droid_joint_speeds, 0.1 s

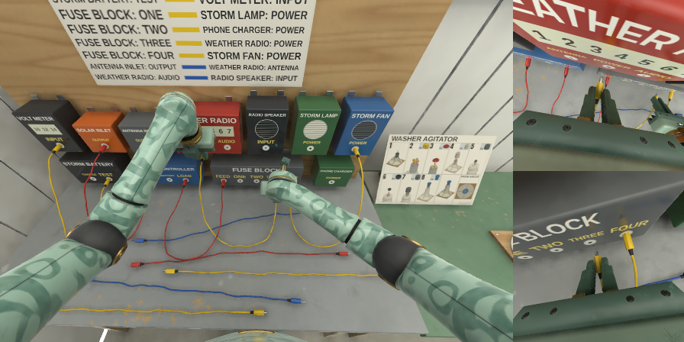R joints 41 9 -58 71 30 -78 78, 571 -71 878, 58 -2 -82, -2 -100 1, 12. L joints 46 12 -28 91 66 -129 74, 572 167 1051, 38 0 -92, -1 -100 -1, 11. Torso joints 440. Base. Head 0 47. Camera 116 0 1476, 68 0 -74, 0 -100 0

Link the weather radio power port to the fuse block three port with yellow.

[0.14, -0.12, 0.00, -0.34, 0.01, 0.20, -0.14, 1.00, 0.19, -0.07, -0.06, -0.37, -0.10, 0.19, -0.20, 1.00, 0.000, 0.000, 0.000, 0.00, 0.00, 0.00]
